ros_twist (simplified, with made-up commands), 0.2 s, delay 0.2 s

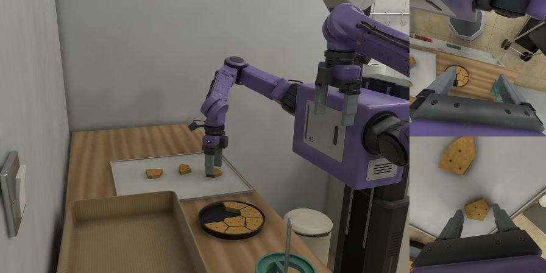R 401 -221 35, 0 0 -100, -67 -74 0, 67. L 260 200 318, 0 0 -100, 0 100 0, 94. Base. Camera 866 954 566, -33 -89 -32, -94 34 1

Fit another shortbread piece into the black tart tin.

right_twist: {linear: {x: 0.000, y: 0.000, z: 0.000}, angular: {x: 0.00, y: 0.00, z: 0.00}}
right_gripper: {position: 0.067}
left_twist: {linear: {x: 0.000, y: 0.000, z: 0.000}, angular: {x: 0.00, y: 0.00, z: 0.00}}
left_gripper: {position: 0.094}
cmd_vel: {linear: {x: 0.000, y: 0.000}, angular: {z: 0.00}}
